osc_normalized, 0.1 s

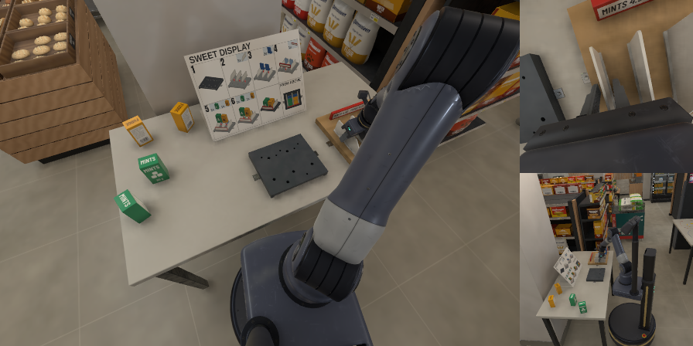R 476 -257 900, 29 8 -95, 27 -96 0, 25. Base. Head -9 58. Camera 8 142 1505, 52 -8 -85, -16 -99 0

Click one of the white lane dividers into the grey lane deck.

[0.004, -0.001, 0.002, 0.000, 0.000, 0.000, 0.99, 0.000, 0.000, 0.000, 0.000, 0.000]
